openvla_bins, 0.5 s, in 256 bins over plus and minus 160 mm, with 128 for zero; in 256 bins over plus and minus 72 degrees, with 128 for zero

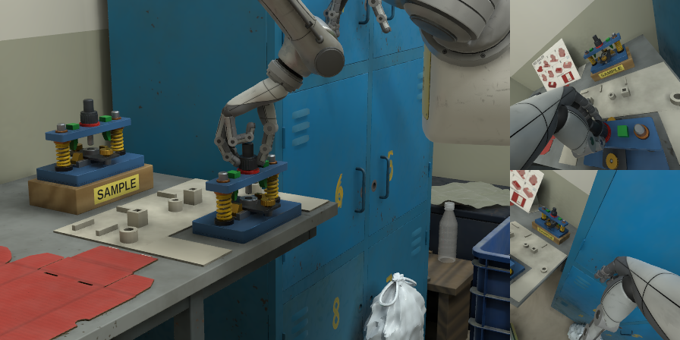R 211 -289 1754, 8 99 10, -84 1 54, 104, tips 9 -10 133, 25 112 135, 7 113 135, -11 113 131. L -12 -23 1498, 1 97 24, 100 2 -9, 26, tips 15 -29 134, 26 -72 136, 7 -71 135, -11 -43 68. Camera 466, -1 -97 -25

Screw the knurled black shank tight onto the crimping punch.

128 128 128 128 128 128 255 128 128 128 128 128 128 128 128 128 128 128 128 128 128 129 129 225 152 26 128 128 128 128 129 128 128 128 128 128 127 124
